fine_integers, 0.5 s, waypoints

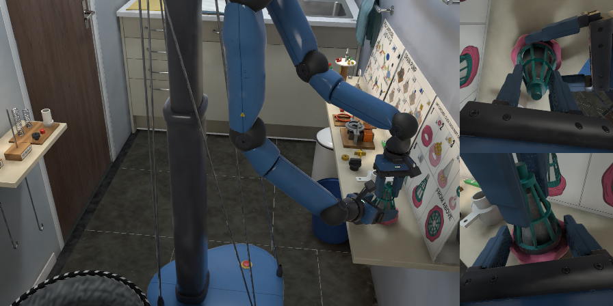R 489 -115 841, 72 61 -32, 65 -76 0, 80. L 498 -105 887, 0 0 -100, -98 -21 0, 41. Base. Camera 147 -1222 1689, -9 84 -53, 99 12 2
48874,-11453,84084,-21316,-7876,-15252,8034,49767,-10472,88673,-24360,19759,27,4131,0,0,0

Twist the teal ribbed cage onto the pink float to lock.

48759,-11415,83228,-21511,-7946,-15049,8036,49803,-10442,88451,-11560,29200,68,3197,-3,12,4
